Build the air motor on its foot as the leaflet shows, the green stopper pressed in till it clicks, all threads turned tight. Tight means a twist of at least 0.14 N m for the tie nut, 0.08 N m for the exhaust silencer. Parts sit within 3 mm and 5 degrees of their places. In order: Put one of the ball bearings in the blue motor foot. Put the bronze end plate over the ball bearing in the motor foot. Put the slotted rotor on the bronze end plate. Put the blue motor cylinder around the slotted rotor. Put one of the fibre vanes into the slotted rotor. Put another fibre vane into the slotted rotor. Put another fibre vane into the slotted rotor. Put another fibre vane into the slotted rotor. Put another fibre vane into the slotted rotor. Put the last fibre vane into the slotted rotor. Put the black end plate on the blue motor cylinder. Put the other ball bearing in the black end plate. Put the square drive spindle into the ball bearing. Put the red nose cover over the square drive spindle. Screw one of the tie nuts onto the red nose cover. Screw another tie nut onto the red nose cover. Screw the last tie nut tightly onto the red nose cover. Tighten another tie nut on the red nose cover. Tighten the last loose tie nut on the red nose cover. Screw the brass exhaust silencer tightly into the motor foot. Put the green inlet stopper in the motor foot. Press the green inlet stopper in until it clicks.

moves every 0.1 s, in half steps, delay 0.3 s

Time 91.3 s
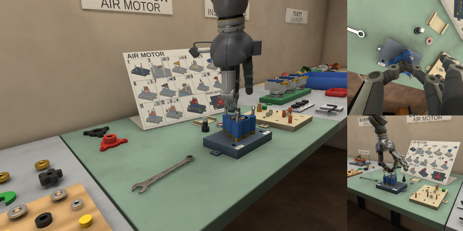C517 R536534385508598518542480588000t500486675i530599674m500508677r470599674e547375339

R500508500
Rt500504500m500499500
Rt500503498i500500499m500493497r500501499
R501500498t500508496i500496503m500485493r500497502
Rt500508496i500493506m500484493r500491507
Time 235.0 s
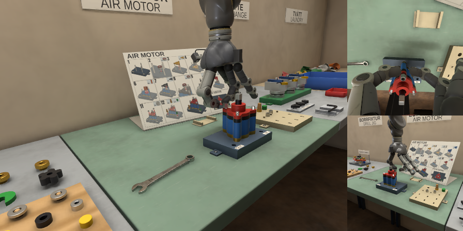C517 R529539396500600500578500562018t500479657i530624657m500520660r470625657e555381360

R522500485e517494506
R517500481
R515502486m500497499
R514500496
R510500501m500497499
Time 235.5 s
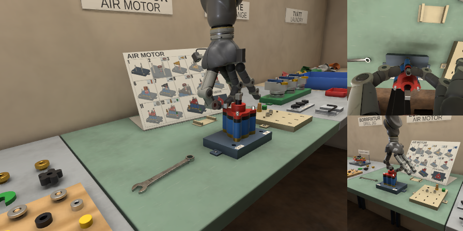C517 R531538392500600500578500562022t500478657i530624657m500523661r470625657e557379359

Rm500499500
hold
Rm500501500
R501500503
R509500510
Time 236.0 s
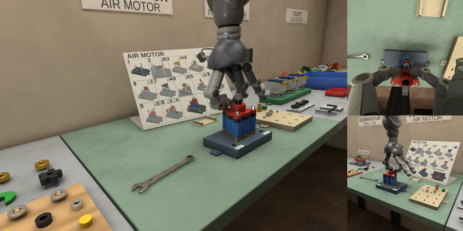C517 R534539390500600500578500562019t500478657i530624657m500520660r470625657e558379359

R514500520
R504500525
R490500528
R494500534i500501499
R507502534t500504499
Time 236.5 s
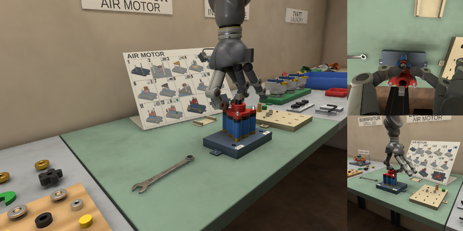C517 R536539392500600500578500562021t500477658i530624657m500521660r470625657e559379360

R509500529t500505499
R498500516
R465500484t500505499
R441500456t500501499
R462500457t500499500
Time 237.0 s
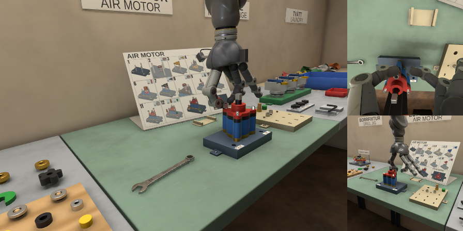C517 R535539399500600500578500562022t500475659i530625657m500521660r470625657e560381363

R499500472
R521500488
R526500492
R522500485m500499500
R517500481
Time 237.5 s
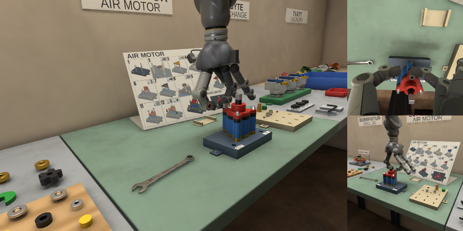C517 R528539392500600500578500562019t500478658i530625656m500521660r470625657e554381358

R517500487m500496499
R518500498
R519500511m500496498
R518500521m500499499
R504500525
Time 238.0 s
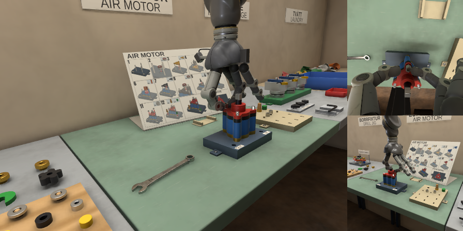C517 R533539390500600500578500562021t500478658i530625656m500522661r470625657e557379358

R490500528m500501501
R494500534
R507500534
R509500529t500504498
R500500517t500505498
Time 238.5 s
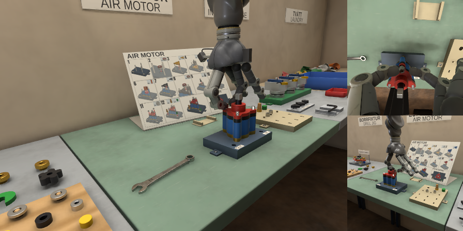C517 R535539394500600500578500562022t500475659i530625656m500520660r470625657e559380360

R467500484
R443500457
R462500457t500499500e477496481
R497500473
R520500490
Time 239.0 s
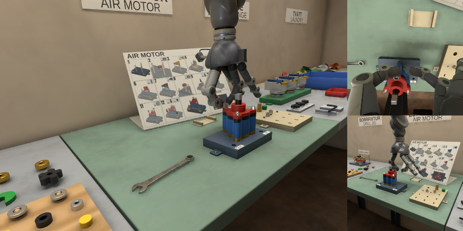C517 R532539398500600499578500562019t500478658i530625656m500520660r470625657e558382362

R524500491
R523500483
R518500479m500499499
R515500486
R516500497m500497498
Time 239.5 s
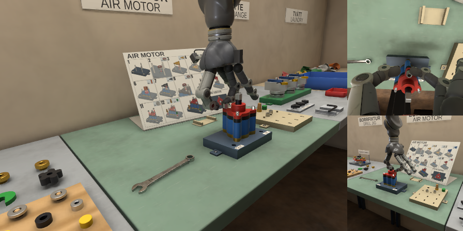C517 R530539392500600500578500562021t500477658i530625656m500522661r470625657e556380359

R519500511m500497498
R520500522m500499500
R504500525
R488500528t500501500
R494500534
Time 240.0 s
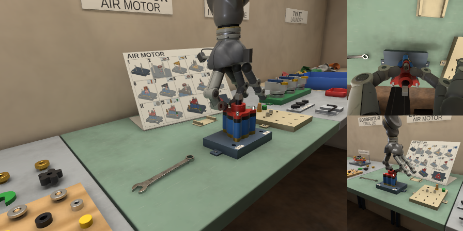C517 R535539391500600500578500562020t500477657i530625656m500521659r470625657e559379359

R507500534t500504499
R509500529
R498500516t500506498
R467500484
R441500456t500502499
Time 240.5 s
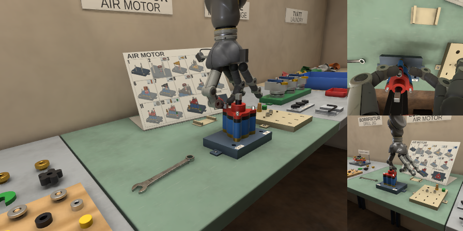C517 R534539398500600500578500562023t500474659i530625656m500520660r470625657e560381362

R462500457t500499500
R498500474
R521500488
R526500492
R523500483
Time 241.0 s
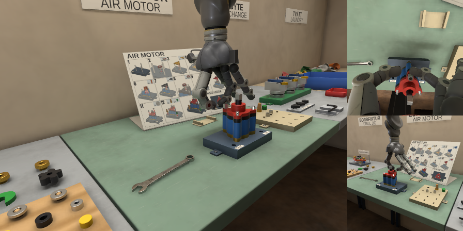C517 R527539393501600500578500562018t500479657i530625656m500520660r470625657e554381359

R518500479
R517500487
R516500497m500496498
R510500501m500496498
Rm500499500
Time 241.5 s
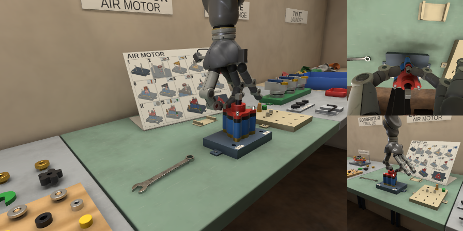C517 R532539390500600500578500562023t500478658i530625656m500524661r470625657e556379358

hold
hold
R509500512
R516500520
R506500525
R493500527
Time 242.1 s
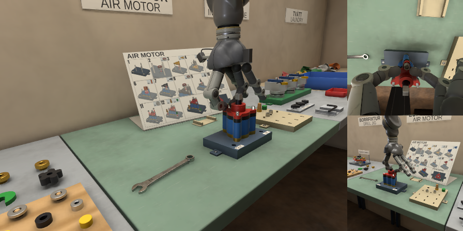C517 R534539390500600500578500562019t500478658i530625656m500520660r470625657e557379358

R494500534
R507502534
R508500530t500504499
R500500517t500505499
R467500484t500505499e487502495
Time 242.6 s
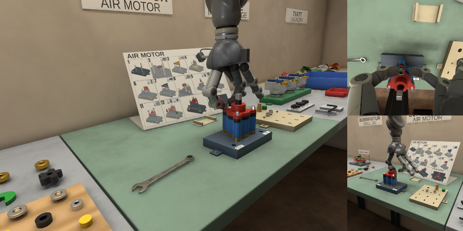C517 R534539396500600500578500562023t500474659i530625656m500520660r470625657e559380361

R441500456t500501499e467498478
R462500457t500499500
R499500472
R519498488
R524500491
